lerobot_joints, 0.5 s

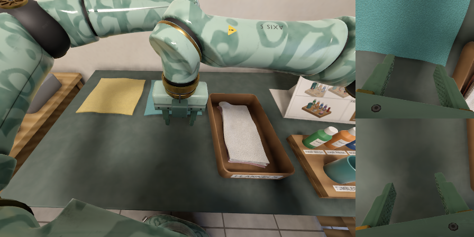R joints 114 2 -87 101 -119 111 -129, 406 70 959, 6 1 -100, 21 -98 0, 56. L joints 117 23 -96 85 132 -108 108, 576 106 958, 8 1 -100, 22 -98 1, 56. Torso joints 217. Base. Head 14 52. Camera 194 22 1243, 60 15 -78, 25 -97 0
{"right_j1.pos": 114.4, "right_j2.pos": 2.2, "right_j3.pos": -86.8, "right_j4.pos": 101.4, "right_j5.pos": -118.6, "right_j6.pos": 111.0, "right_j7.pos": -128.6, "right_grip.pos": 51, "left_j1.pos": 116.7, "left_j2.pos": 23.4, "left_j3.pos": -96.1, "left_j4.pos": 85.1, "left_j5.pos": 132.1, "left_j6.pos": -107.8, "left_j7.pos": 108.2, "left_grip.pos": 51, "t1.pos": 217.2, "forward.pos": 0.0, "left.pos": 0.0, "turn_left.pos": 0.0, "pan.pos": 14.3, "tilt.pos": 51.6}

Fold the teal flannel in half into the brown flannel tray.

{"right_j1.pos": 114.4, "right_j2.pos": 2.0, "right_j3.pos": -86.8, "right_j4.pos": 101.2, "right_j5.pos": -118.6, "right_j6.pos": 111.0, "right_j7.pos": -128.6, "right_grip.pos": 51, "left_j1.pos": 116.7, "left_j2.pos": 23.6, "left_j3.pos": -96.0, "left_j4.pos": 85.2, "left_j5.pos": 132.0, "left_j6.pos": -107.7, "left_j7.pos": 108.1, "left_grip.pos": 51, "t1.pos": 217.2, "forward.pos": 0.0, "left.pos": 15.8, "turn_left.pos": 0.0, "pan.pos": 14.3, "tilt.pos": 51.6}
